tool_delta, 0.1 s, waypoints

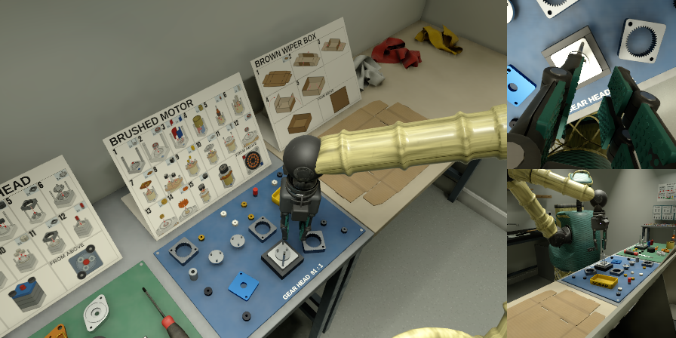R 102 755 506, -1 100 1, 100 1 -5, 27. Camera 890, 1 74 67, 100 -1 0

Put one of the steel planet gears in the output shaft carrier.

R515519506500500500500
